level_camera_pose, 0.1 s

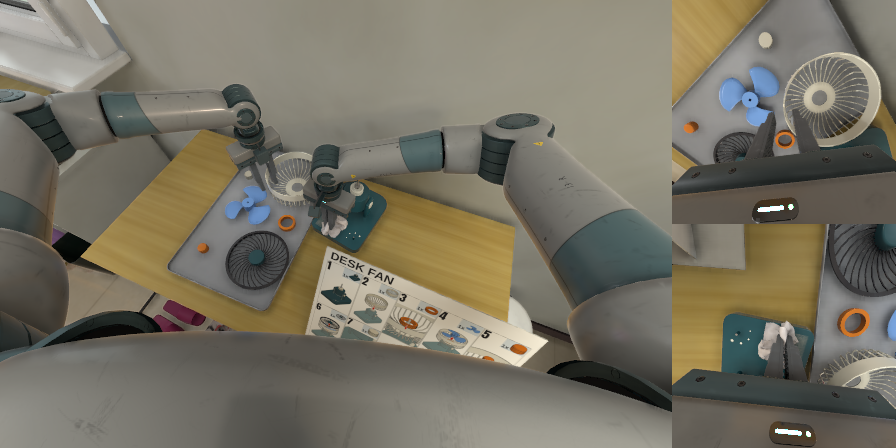R -19 689 390, -1 100 1, -87 -1 49, 4. L -204 625 497, 0 100 0, 80 0 60, 32. Base. Head 6 60. Camera 1511, 0 87 49, 100 0 0
R495672347499600501413499549004 L449656374500600500580500560032 B500500500 E500500

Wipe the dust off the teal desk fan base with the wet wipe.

R500674344500600500413500549000
